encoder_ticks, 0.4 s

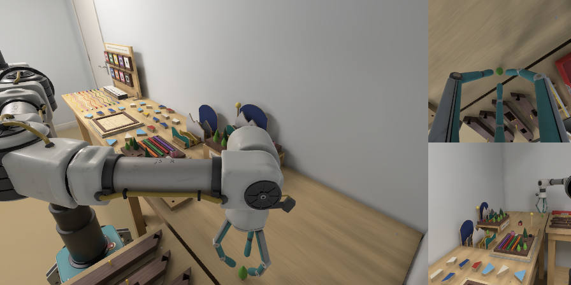R joints 91 101 -93 60 -89 87 -64, 274 -801 71, 0 0 -100, -92 -40 0, 34, tips 0 -24 199, 20 11 200, -20 12 199. Torso joints 378. Base. Camera 31 -996 554, 56 67 -48, 76 -65 -2
3084,3200,989,2735,1038,3035,1317,34,0,-24,199,20,11,200,-20,12,199,378,0,0,2048

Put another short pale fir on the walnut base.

3057,3190,926,2727,1089,2960,1314,34,0,-23,199,20,11,200,-20,12,199,378,0,0,2048
